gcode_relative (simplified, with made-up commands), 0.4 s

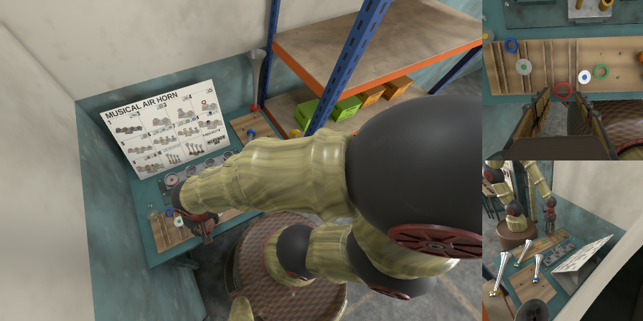R 232 214 60, 0 0 -100, 7 -100 0, 55. Camera 34 167 778, 47 -20 -86, -39 -92 0

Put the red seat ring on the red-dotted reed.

G91 G1 X4.8 Y-1.1 Z-10.7
